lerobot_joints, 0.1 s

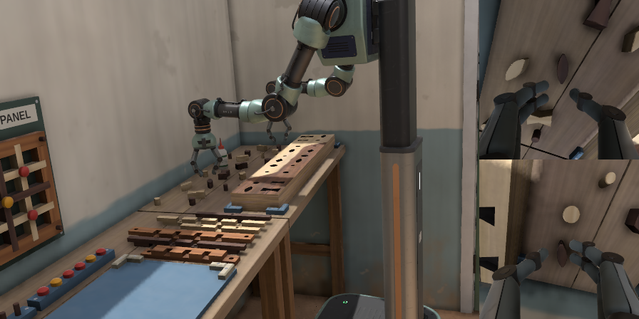R joints 20 20 71 19 -92 -32, 520 -398 68, 0 0 -100, 90 44 0, 32, tips 0 -25 146, 12 24 147, -12 24 147. L joints 24 -5 70 -4 -94 33, 551 198 70, 0 0 -100, -85 -52 0, 31, tips 0 25 146, 12 -24 147, -12 -24 147. Torso joints 863. Base. Camera -433 1694 534, 48 -85 -23, -88 -47 -9
{"right_j1.pos": 20.4, "right_j2.pos": 20.4, "right_j3.pos": 70.8, "right_j4.pos": 19.0, "right_j5.pos": -92.2, "right_j6.pos": -32.5, "right_grip.pos": 25, "right_thumb_x.pos": 0.0, "right_thumb_y.pos": -25.1, "right_thumb_z.pos": 145.7, "right_index_x.pos": 11.5, "right_index_y.pos": 23.9, "right_index_z.pos": 147.0, "right_middle_x.pos": -11.5, "right_middle_y.pos": 23.9, "right_middle_z.pos": 147.0, "left_j1.pos": 24.3, "left_j2.pos": -4.7, "left_j3.pos": 69.7, "left_j4.pos": -4.3, "left_j5.pos": -93.6, "left_j6.pos": 33.0, "left_grip.pos": 25, "left_thumb_x.pos": 0.0, "left_thumb_y.pos": 24.9, "left_thumb_z.pos": 145.6, "left_index_x.pos": 11.5, "left_index_y.pos": -23.6, "left_index_z.pos": 146.5, "left_middle_x.pos": -11.5, "left_middle_y.pos": -23.6, "left_middle_z.pos": 146.5, "t1.pos": 862.7, "forward.pos": 0.0, "left.pos": 0.0, "turn_left.pos": 0.0}

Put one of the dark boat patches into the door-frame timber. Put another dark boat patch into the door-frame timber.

{"right_j1.pos": 19.3, "right_j2.pos": 20.2, "right_j3.pos": 73.3, "right_j4.pos": 18.7, "right_j5.pos": -93.3, "right_j6.pos": -31.6, "right_grip.pos": 25, "right_thumb_x.pos": 0.0, "right_thumb_y.pos": -25.1, "right_thumb_z.pos": 145.7, "right_index_x.pos": 11.5, "right_index_y.pos": 24.1, "right_index_z.pos": 147.1, "right_middle_x.pos": -11.5, "right_middle_y.pos": 24.1, "right_middle_z.pos": 147.1, "left_j1.pos": 23.4, "left_j2.pos": -4.0, "left_j3.pos": 71.2, "left_j4.pos": -3.4, "left_j5.pos": -94.0, "left_j6.pos": 32.7, "left_grip.pos": 25, "left_thumb_x.pos": 0.0, "left_thumb_y.pos": 25.3, "left_thumb_z.pos": 145.8, "left_index_x.pos": 11.5, "left_index_y.pos": -23.1, "left_index_z.pos": 146.5, "left_middle_x.pos": -11.5, "left_middle_y.pos": -23.1, "left_middle_z.pos": 146.5, "t1.pos": 862.7, "forward.pos": 15.2, "left.pos": -28.5, "turn_left.pos": 0.2}
